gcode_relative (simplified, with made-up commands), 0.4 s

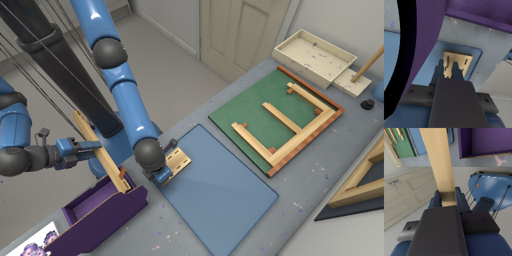R 446 -80 150, 0 71 -70, 0 -70 -71, 36. L 655 48 69, -1 0 -100, -100 -3 1, 22. Base. Camera 903 15 776, -40 30 -86, 65 76 -4

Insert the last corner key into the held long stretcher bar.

T1 G91 G1 X0.0 Y0.0 Z0.0 A0.0 B0.0 C0.0 S25.7
T2 G91 G1 X0.7 Y-0.4 Z-13.9 A0.1 B-0.8 C0.0 S22.0
